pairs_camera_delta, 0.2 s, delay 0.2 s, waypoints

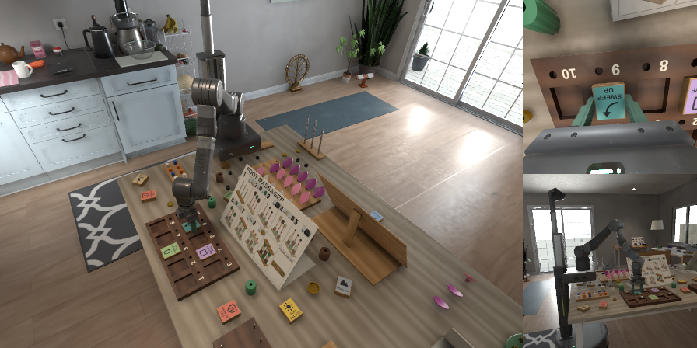R -304 221 1279, -2 76 65, 54 56 -63, 53. Base. Camera 1042, 3 -76 -65

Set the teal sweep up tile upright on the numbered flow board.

position x=-1 y=+0 z=+0 rotation rx=-0.1 ry=+0.3 rz=+0.6 grip=+8 | base forward=+0 left=+0 turn_left=+0.0
